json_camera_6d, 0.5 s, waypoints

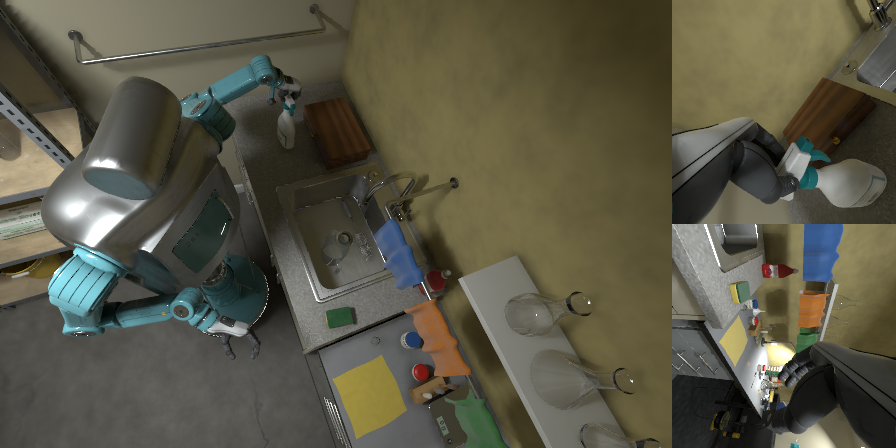R -272 379 963, 14 94 30, 99 -14 -1, 45, tips 15 16 125, 21 77 125, 4 77 126. L -183 -485 1276, -25 16 95, -89 34 -30, 17, tips 12 -30 124, 18 -62 125, 3 -62 126. Base. Camera 1278, 15 -39 -91
{"right": {"position": [-0.272, 0.379, 0.963], "rotation": [-0.036, -0.303, 0.952, 0.989, -0.145, -0.008], "gripper": 0.045, "thumb": [0.015, 0.016, 0.125], "index": [0.021, 0.077, 0.125], "middle": [0.004, 0.077, 0.126]}, "left": {"position": [-0.183, -0.485, 1.276], "rotation": [0.374, 0.925, -0.060, -0.892, 0.342, -0.295], "gripper": 0.017, "thumb": [0.012, -0.030, 0.124], "index": [0.018, -0.062, 0.125], "middle": [0.003, -0.062, 0.126]}, "base": [0.000, 0.000, 0.000]}

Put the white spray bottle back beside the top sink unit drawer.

{"right": {"position": [-0.272, 0.379, 0.963], "rotation": [-0.036, -0.303, 0.952, 0.989, -0.145, -0.009], "gripper": 0.045, "thumb": [0.015, 0.016, 0.125], "index": [0.021, 0.077, 0.125], "middle": [0.004, 0.077, 0.126]}, "left": {"position": [-0.203, -0.530, 1.293], "rotation": [0.565, 0.825, 0.014, -0.768, 0.531, -0.357], "gripper": 0.002, "thumb": [0.015, -0.065, 0.108], "index": [0.020, -0.038, 0.115], "middle": [0.004, -0.047, 0.119]}, "base": [0.000, 0.000, 0.000]}
